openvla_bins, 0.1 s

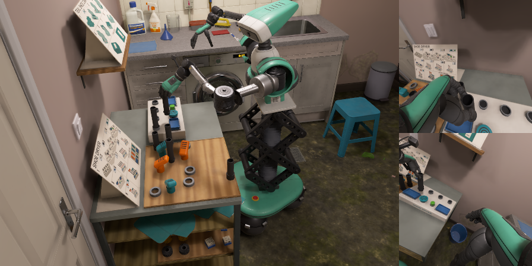R 18 -545 2059, 7 91 41, -99 10 -5, 96, tips 15 -12 123, 21 106 124, 4 106 125, -13 107 122, -28 104 102. L -192 -213 1817, -26 53 81, 74 -43 52, 16, tips 15 -25 124, 15 -67 125, 7 -44 66, -10 -41 59, -21 -40 54. Base. Camera 1118, -6 -81 -58

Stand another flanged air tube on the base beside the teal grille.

128 128 128 128 128 128 255 128 128 128 128 128 128 128 128 128 128 128 128 128 128 128 114 128 135 128 127 126 2 128 128 128 128 128 128 128 128 128 128 128 128 128 128 128 128 128 128
